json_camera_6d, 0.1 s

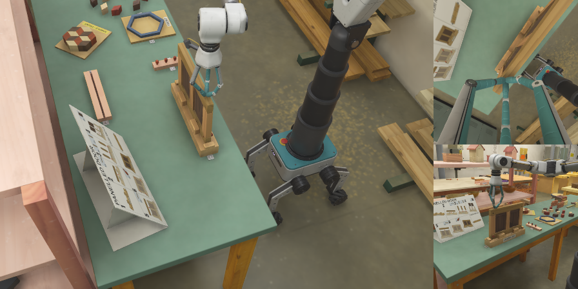R -35 -173 1486, -7 59 80, 90 -32 31, 0, tips 0 -6 199, 5 3 199, -5 3 199. Base. Camera 1374, 6 -59 -80
{"arm": {"position": [-0.035, -0.173, 1.486], "rotation": [-0.438, -0.739, 0.512, 0.896, -0.318, 0.309], "gripper": 0.000, "thumb": [0.000, -0.006, 0.199], "index": [0.005, 0.003, 0.199], "middle": [-0.005, 0.003, 0.199]}, "base": [0.000, 0.000, 0.000]}

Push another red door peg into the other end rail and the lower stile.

{"arm": {"position": [-0.035, -0.167, 1.494], "rotation": [-0.438, -0.739, 0.512, 0.896, -0.318, 0.309], "gripper": 0.000, "thumb": [0.000, -0.001, 0.197], "index": [-0.001, -0.001, 0.197], "middle": [0.002, 0.000, 0.197]}, "base": [0.000, 0.000, 0.000]}
